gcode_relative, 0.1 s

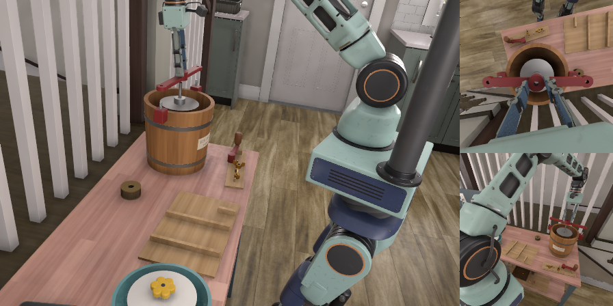R 613 -14 331, -13 -5 -99, -45 89 1, 38. Base. Camera -119 916 685, 43 -77 -47, -84 -54 11

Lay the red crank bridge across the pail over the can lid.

G91 G1 X0.1 Y-1.0 Z-4.0 A0.0 B0.0 C0.0 S26.8
